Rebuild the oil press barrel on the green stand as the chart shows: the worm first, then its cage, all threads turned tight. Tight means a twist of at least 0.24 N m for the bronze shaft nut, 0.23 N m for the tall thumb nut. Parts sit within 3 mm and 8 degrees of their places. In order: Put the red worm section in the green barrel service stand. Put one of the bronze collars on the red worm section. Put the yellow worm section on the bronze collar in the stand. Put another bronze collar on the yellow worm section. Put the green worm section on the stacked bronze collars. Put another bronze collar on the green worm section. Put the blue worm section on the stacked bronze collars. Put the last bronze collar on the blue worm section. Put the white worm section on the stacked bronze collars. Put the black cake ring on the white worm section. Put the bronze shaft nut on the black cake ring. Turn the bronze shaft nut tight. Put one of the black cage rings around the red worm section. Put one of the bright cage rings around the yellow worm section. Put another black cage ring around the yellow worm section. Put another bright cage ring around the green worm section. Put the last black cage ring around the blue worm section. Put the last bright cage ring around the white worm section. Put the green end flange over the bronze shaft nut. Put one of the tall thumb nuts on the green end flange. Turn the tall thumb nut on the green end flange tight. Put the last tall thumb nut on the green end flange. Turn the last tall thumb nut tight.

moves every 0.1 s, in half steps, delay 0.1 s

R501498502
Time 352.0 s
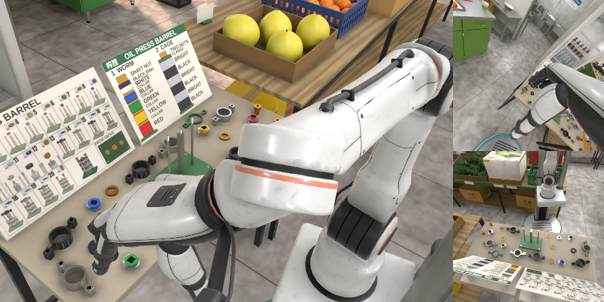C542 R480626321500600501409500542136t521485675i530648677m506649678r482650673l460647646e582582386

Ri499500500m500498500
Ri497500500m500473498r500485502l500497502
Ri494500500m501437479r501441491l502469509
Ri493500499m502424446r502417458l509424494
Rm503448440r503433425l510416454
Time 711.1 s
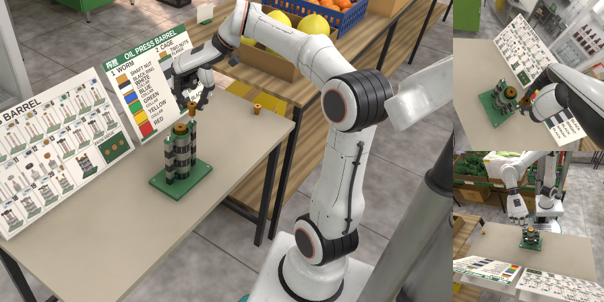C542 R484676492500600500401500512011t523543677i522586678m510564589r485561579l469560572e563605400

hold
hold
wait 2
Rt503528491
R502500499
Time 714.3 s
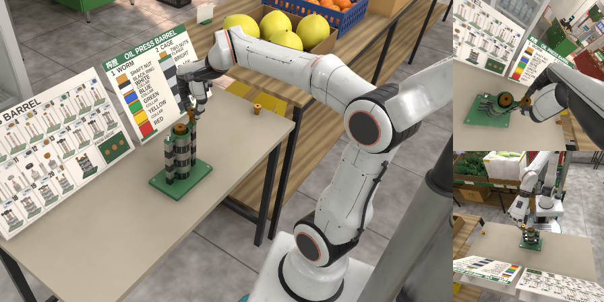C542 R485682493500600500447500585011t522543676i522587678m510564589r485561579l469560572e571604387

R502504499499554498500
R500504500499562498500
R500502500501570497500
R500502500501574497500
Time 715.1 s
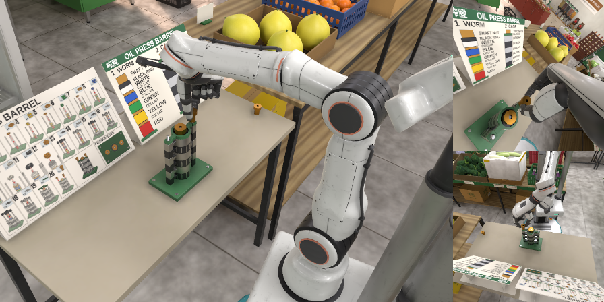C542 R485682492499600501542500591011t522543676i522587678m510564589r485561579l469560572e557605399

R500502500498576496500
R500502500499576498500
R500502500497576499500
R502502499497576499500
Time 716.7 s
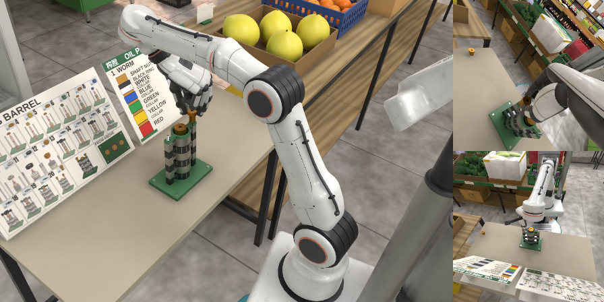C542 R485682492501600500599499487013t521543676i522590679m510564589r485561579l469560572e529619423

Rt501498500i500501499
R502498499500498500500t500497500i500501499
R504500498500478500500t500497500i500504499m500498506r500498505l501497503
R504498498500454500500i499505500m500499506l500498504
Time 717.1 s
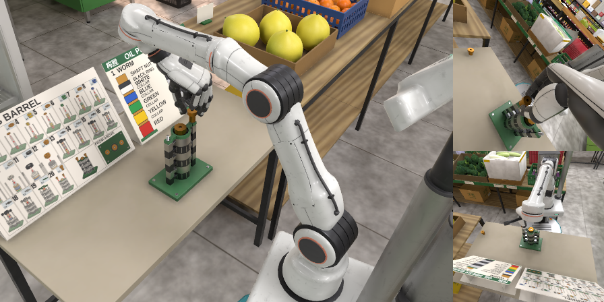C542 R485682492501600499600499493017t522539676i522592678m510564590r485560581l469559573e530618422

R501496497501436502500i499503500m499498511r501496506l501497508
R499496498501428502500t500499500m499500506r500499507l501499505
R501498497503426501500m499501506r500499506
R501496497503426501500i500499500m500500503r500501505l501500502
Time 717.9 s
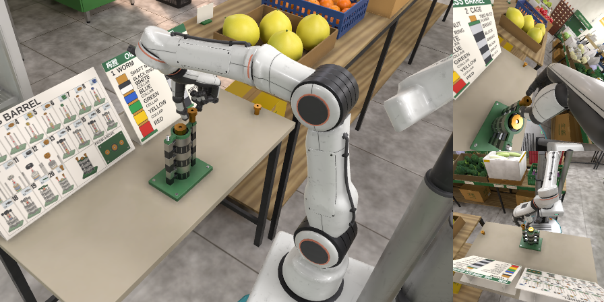C542 R485682492502600499554500584019t522538676i522596678m509562604r486557594l469556583e553606401

R502496499502426504500
R502496499502426504500l501499501
R504496498502426504500
R504498498502428504500
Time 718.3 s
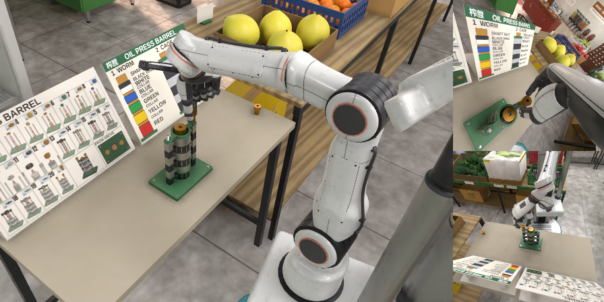C542 R485682492501600499502501600019t522538676i522595678m509562605r486557594l470555584e566604392

R502498499502432504500
R502498499502438504500
R502496499502444504500
R503496501502448504500
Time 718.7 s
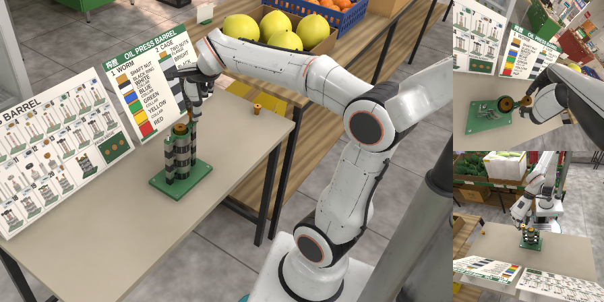C542 R485682492501600500455501590019t522538676i522595678m509562605r486557594l470555584e571604387

R501498502501450502500
R501498502501450502500
R500498500499450503500
R502498499499452503500
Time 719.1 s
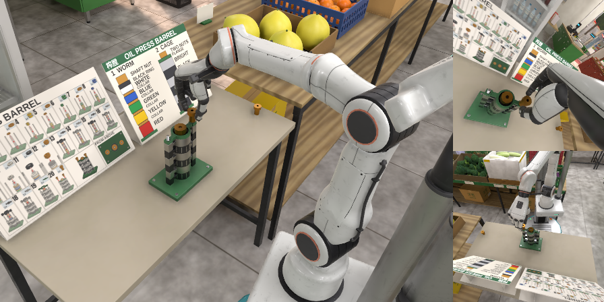C542 R485682492501600501426500567019t522538676i522595678m509562605r486557594l470555584e569604388

R500500500499450503500
R500498500499446503500
R501498502498442501500
R501498502498436501500
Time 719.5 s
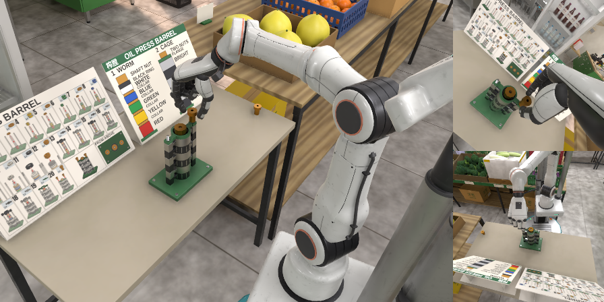C542 R485682492501600501405500533019t522538676i522595678m509562605r486557594l470555584e565604395

R500500500498432501500
R502500499498428501500
R502500499497426499500
R500500500497426499500
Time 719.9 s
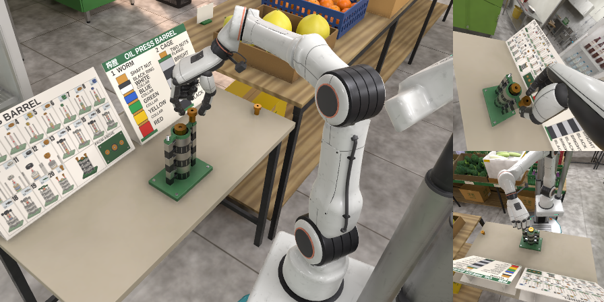C542 R485682492500600502402500481019t522538676i522595678m509562605r486557594l470555584e559606409

R500500500495424498500
R502500499495426498500
R500500500497430497500
R499500498497438497500
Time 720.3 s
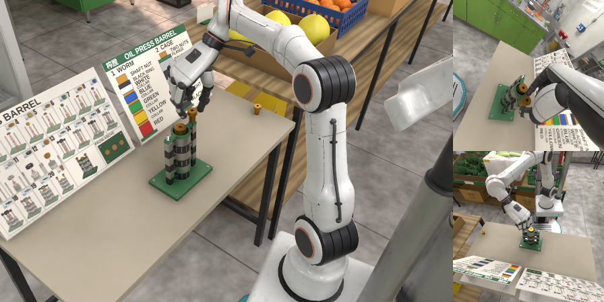C542 R485682492499600502427501432019t522538676i522595678m509562605r486557594l470555584e551612424

R499500498497454497500
R502500499497476497500
R501498497
hold
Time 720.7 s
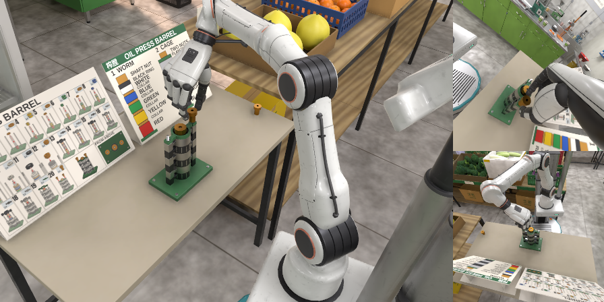C542 R485682492500600501443500418019t522538676i522595678m509562605r486557594l470555584e547615430

hold
hold
R502498499500502500500t500501500
Rt500504500i500496500
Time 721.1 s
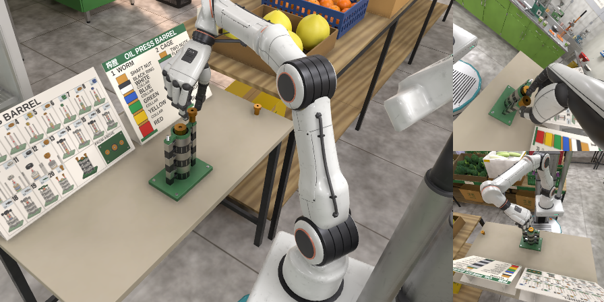C542 R485682492500600500443500418019t522538676i522595678m509562605r486557594l470555584e547616430

R502498499500502500500
R501498497500502500500t500504500i500496500
R501498497501504502500t500504500i500496500
R501498497501506502500t500499500i500496500
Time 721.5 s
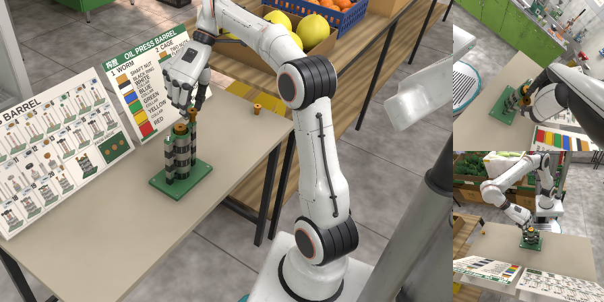C542 R485682492500600500441500420014t522541677i522591678m509562605r486557594l470555584e547615430

R501500497500520500500i500496500
R502500499500536500500t500506499i500495499m500500499r500500499
R504498498500554500500t502518496i502487496m500500496r500500496l500501497
R504498498503566501500t503527492i504478492m500499495l501500496
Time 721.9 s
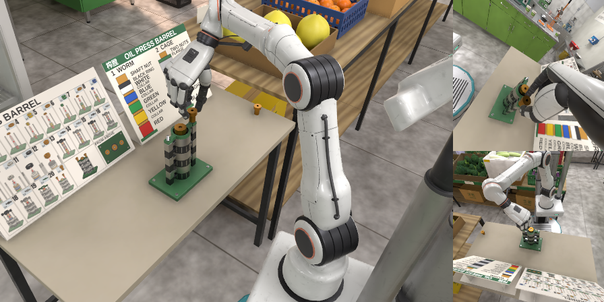C542 R485682492501600500426500432012t521542677i522589678m509562605r486557594l470555584e549613427

R501498497503574501500t504528491i504476491m500500495r500500496l501501496
R501496497503576503500t505528491i503475491m500500495r500500496l501501496
R501496497503574503500t507528491m500500496r500500496
R501496497503574503500m500500496r500501496l500501497
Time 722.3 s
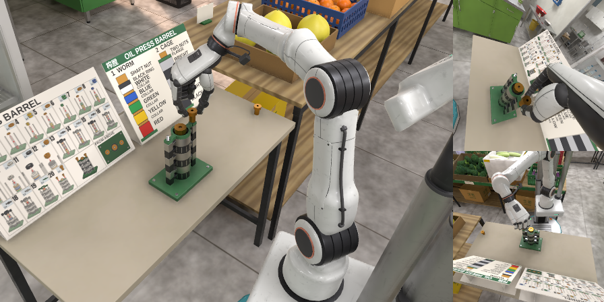C542 R485683492501600499401501487009t518544676i522587677m509562597r486557587l470557578e559606409

R502496499503572503500m500500496r500501496l500501497
R501496497505570502500m500500496r500501496l500501497
R501498497505566502500t508528491m500500496r500501496l500501497
R501498497504562500500
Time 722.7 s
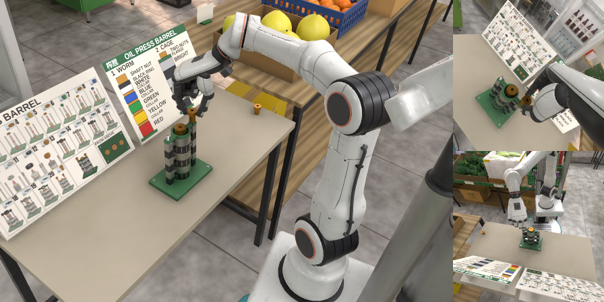C542 R485682492500600499408501538009t519544676i522587677m509562592r486558582l469558574e565604394

R501498497503556501500m500501497r499502498l500501498
R501498497503552501500
R501498497502550499500
R499498498502550499500m500501499r500502499
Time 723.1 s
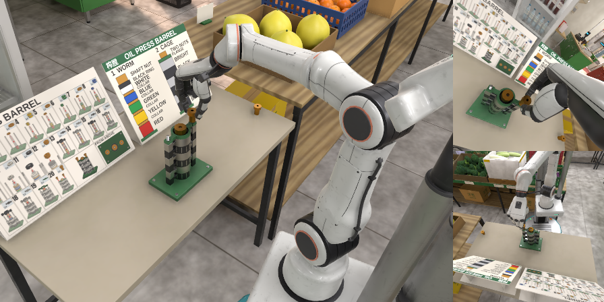C542 R485682492500600499430501571010t520544676i522587678m509563589r486560580l469559572e569604388

R499498498502550499500
R499498498504548498500
R499498498501552497500
R499498498501556497500
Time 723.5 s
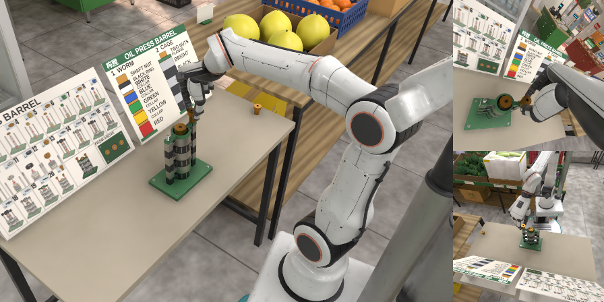C542 R485682492500600499462500592010t520544676i522588678m510564589r486561580l469559572e571604387

R499498498501560497500
R500498500502568499500
R500498500502574499500
R500496500501574497500
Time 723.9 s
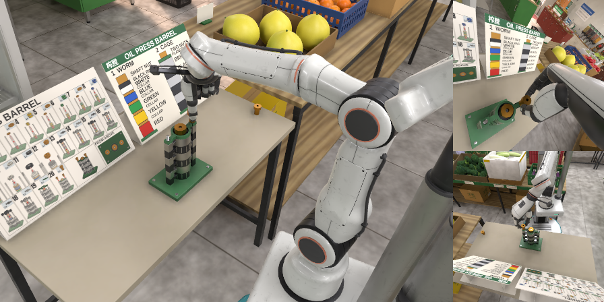C542 R485682492499600500511500599010t520544676i522588678m510564589r486561580l469559572e566604392

R498498501498574496500
R498498501498574496500
R498496501498574496500
R500496500499574498500
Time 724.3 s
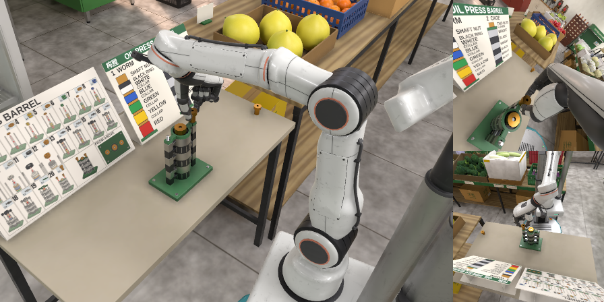C542 R485682492499600500556500583010t520544676i522587678m510564589r486561580l469559572e556605399

R501496502499574498500t508527491i504476491
R501496502499576498500
R501496502499576498500
R501496502497574499500
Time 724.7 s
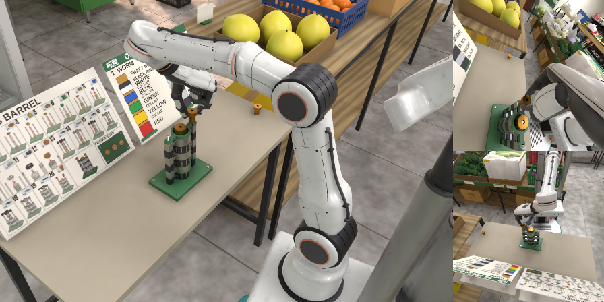C542 R485682492500600501594500534010t522544676i522587678m510564589r486561580l469559572e539611413

R501496502497568499500
R501496502497560499500
R501496502499544498500
R502496504500522500500
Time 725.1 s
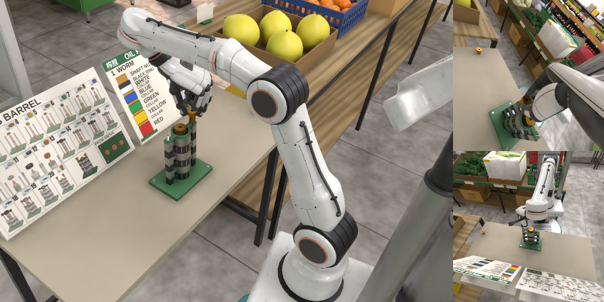C542 R485682492501600500600499491010t522544676i522588678m510564589r486561580l469559572e530618422

hold
hold
Rt503515496i502486496
R503496503500502500500t500501500i500499500
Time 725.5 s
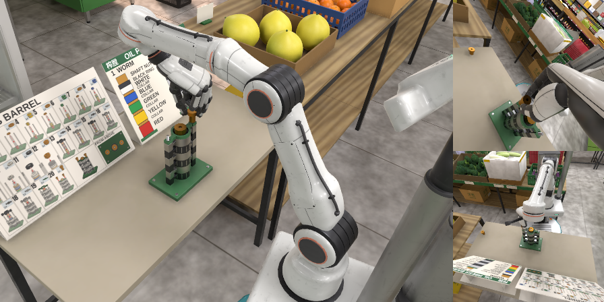C542 R485683492500600500599500488010t522544676i522588678m510564589r486561580l469559572e530619423

Rt500499500i500501500
R503496501500502500500t501499500i500501500
R502498499500504500500t501499500i500501500
R502498499500500500500t501498500i500502500
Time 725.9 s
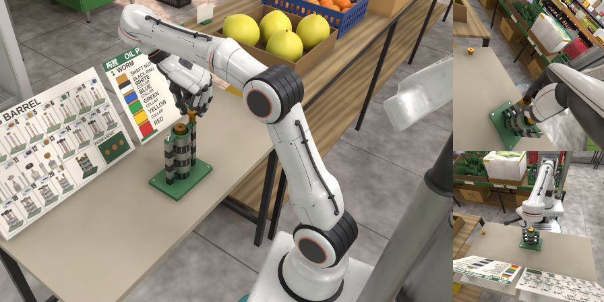C542 R485682492500600500599500486014t522542677i522591678m510564589r486561580l469559572e529619424

R504498500500476500500t500496500i500505500m500500503r500499502l500499502
R504498498500452500500m500498510r500499505l501497508
R501496497501436502500i500502500m500499507r500498505l500499506
R499496498501428502500m500497507r500497509l500499503
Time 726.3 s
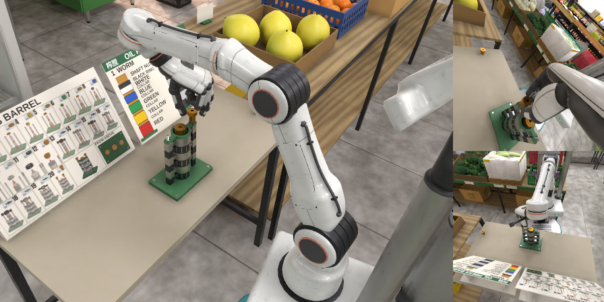C542 R485682492501600499599500516019t522538677i522596678m510562597r486560584l469557578e534615418

R501496497503426501500m499498506r500498507l501498504
R501498497503424501500r500499507l502498504
R501498497501424502500m500500503r500500503l501499504
R501496497501424502500m500501502r500500502
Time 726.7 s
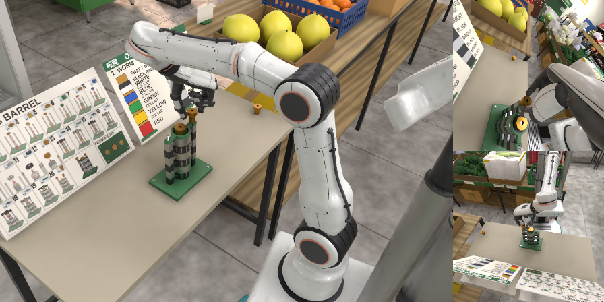C542 R485683492501600499575500566018t522538677i522595678m509560602r486557593l470555583e546608406

R501496497503424501500m500501502l500500502
R501496497503426503500m500501502
R502496499502426504500m500501502
R502496499501426502500
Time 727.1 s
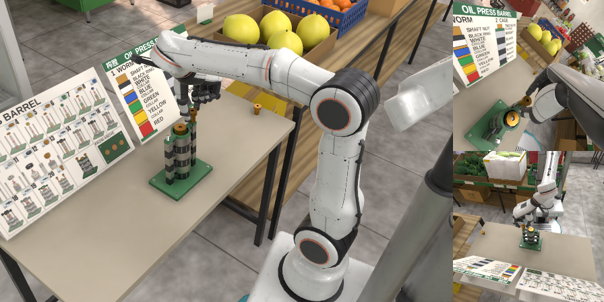C542 R485683492501600499535500594019t522538677i522595678m509561604r486557594l470555584e557605399

R502498499501426502500
R501498497502426504500
R503498497502432504500
R504496498502438504500
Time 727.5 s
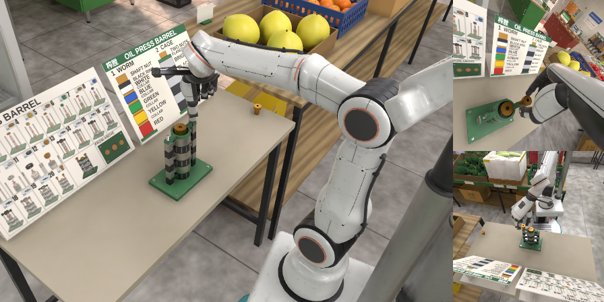C542 R485683492502600499475501597019t522538677i522595678m509561605r486557594l470555585e570604389

R503498501500444504500
R501498502500448504500
R500498500501452502500
R500498500501452502500
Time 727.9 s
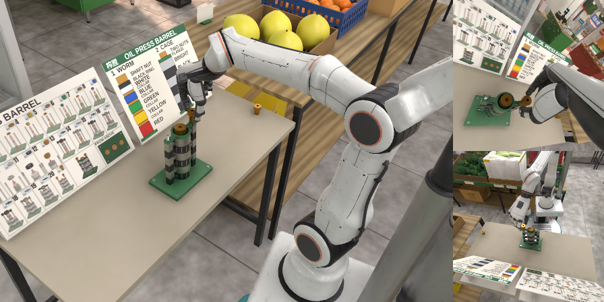C542 R485682492502600500439501579019t522538677i522595678m509561605r486557594l470555585e570604387

R500498500499450503500
R501498502499450503500
R500498500499448503500
R500500500499446503500
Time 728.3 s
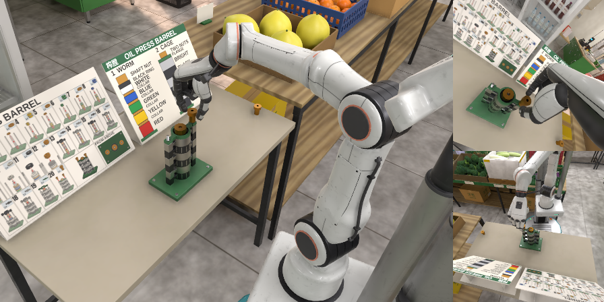C542 R485682492501600501414500551019t522538677i522595678m509561605r486557594l470555585e567604391

R500500500498442501500
R502500499498436501500
R500500500498430501500
R500498500496428502500
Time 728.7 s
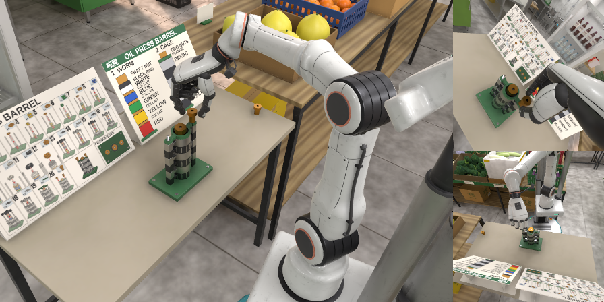C542 R485682492501600502400500506019t522538677i522595678m509561605r486557594l470555585e562605401

R500498500496426500500
R502500499497424499500
R502500499497426499500
R500500500495426498500
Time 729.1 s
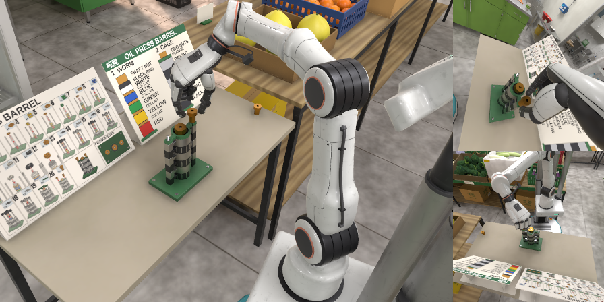C542 R485682492499600503412501452019t522538677i522595678m509561605r486557594l470555585e555609417

R499500498497430497500
R499500498497438497500
R499500498497454497500
R500500500497476497500
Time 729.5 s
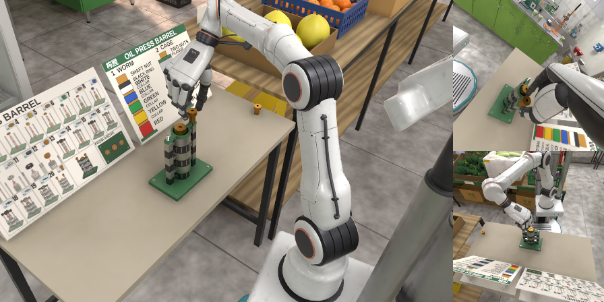C542 R485682492499600502442501419019t522538677i522595678m509561605r486557594l470555585e547615429

hold
hold
R501500497
Rt500504500i500495500
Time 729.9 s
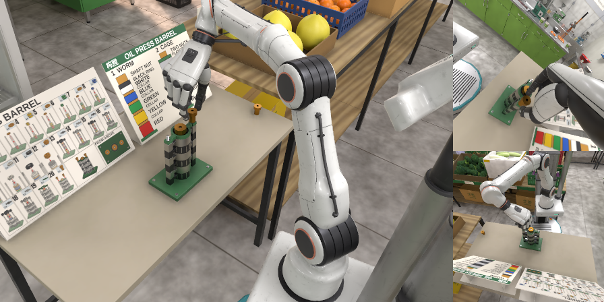C542 R485682492500600501444500417019t522538677i522595678m509561605r486557594l470555585e546616430

Rt500505500
R501498497500502500500i500494500
R501498497500504500500t499499500i500494500
Ri500494500
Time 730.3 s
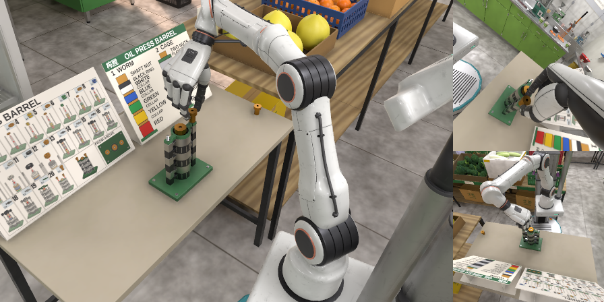C542 R485682492500600500443500418013t522541677i522590679m509561605r486557594l470555585e547616430

R502498499500502500500t501509498i501492498m500501499r500500499l500501499
R502498499500510500500t502519495i503483494m500500496r500500496l501501497
R502498499500526500500t502527492i504475490m500500495l501501496
R504498498500542500500t502527492i504474490m500500495r500500496l501501496
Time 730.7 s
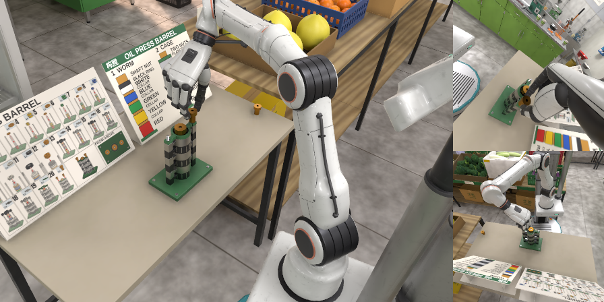C542 R485683492500600500438500421011t522543676i522587678m509562602r486557591l470556582e547615430

R504498498503558501500m500500495r500500496l501501496
R502498499503570501500m500500496r500500496l501501497
R504498498503576503500m500500496r500501496l500501497
R504498498503576503500m500500496r499501496l500500497
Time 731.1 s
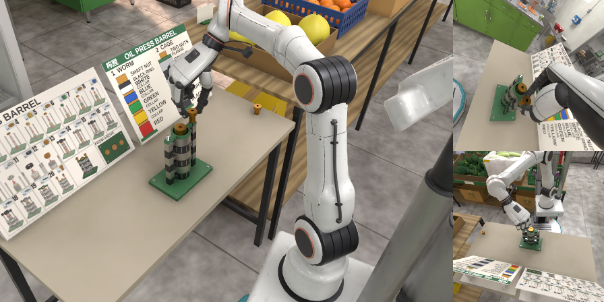C542 R485683492502600500407501462010t521543676i522587678m509562596r486558586l470557577e555608416

R504498498503576503500m500500496r499501496l500501497
R501498497503574503500m500500496r499501496l500501497
R501498497503572503500
R501498497503570503500m500501497r500502498l500501498
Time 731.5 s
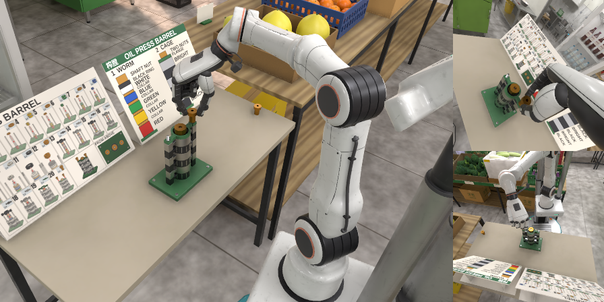C542 R485683493501600499401501510010t521543676i522587678m510562591r486558581l469559574e561605404

R501498497503564501500
R501498497504560500500
R501500497504556500500m499501499r500502499
R503500497503552501500
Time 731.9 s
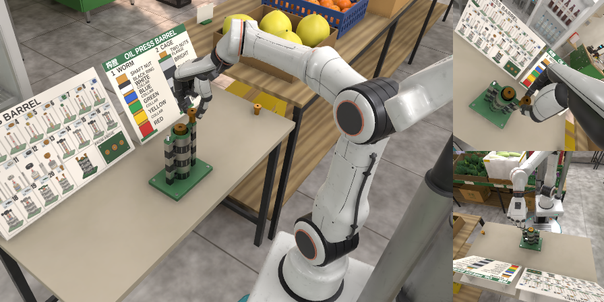C542 R485682493500600500419500559011t521544676i522587678m509564589r486560580l469559572e568604390

R501500497502550499500
R501500497502548499500
R501498497502548499500
R501500497502550499500
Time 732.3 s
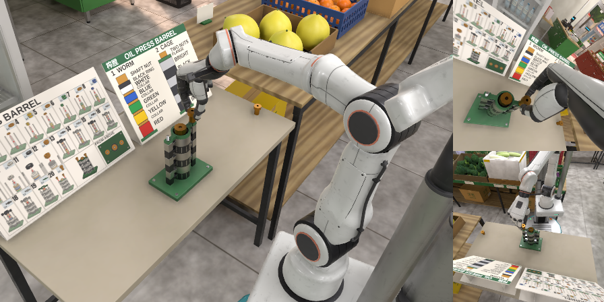C542 R485682492500600499446500584011t521544676i522588678m509564589r486561579l469559572e571604387

R501500497501554497500
R499500498501558497500
R499498498501564497500
R499498498501570497500
